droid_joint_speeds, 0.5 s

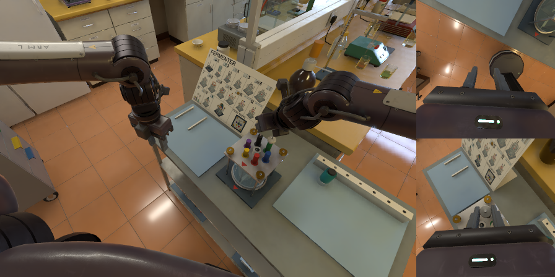R joints 98 31 -106 98 -48 -15 123, 597 -23 283, 49 30 -82, 52 -85 0, 26. L joints 120 59 -125 115 -76 10 -48, 430 279 271, 0 0 -100, -19 -98 0, 37. Torso joints 824. Base. Camera 130 24 749, 60 18 -78, 29 -96 0

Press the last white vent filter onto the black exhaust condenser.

[-0.01, 0.01, 0.00, 0.00, 0.01, 0.00, -0.01, 1.00, 0.00, 0.00, 0.00, 0.00, 0.00, 0.00, 0.00, 0.66, 0.000, 0.000, 0.000, 0.000]
